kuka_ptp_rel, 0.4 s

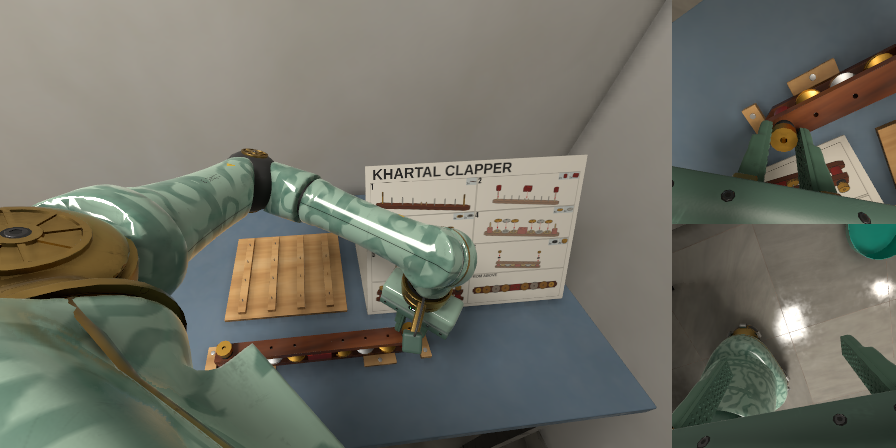R joints 34 -5 116 116 114 121 62, 47 -493 764, -1 0 -100, -72 -69 1, 110. L joints 68 36 -86 115 98 -107 -59, 379 124 888, 1 0 -100, -13 99 0, 25. Torso joints 360. Base. Head 43 46. Camera 117 55 1398, 51 48 -72, 68 -73 0

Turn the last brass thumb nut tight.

R: PTP_REL {A1 0.00, A2 0.02, A3 -0.02, A4 -0.05, A5 -0.01, A6 -0.03, A7 0.04}
L: PTP_REL {A1 -2.52, A2 -0.42, A3 3.04, A4 -0.36, A5 0.49, A6 -2.98, A7 -46.36}
L: GRIP(0.4)
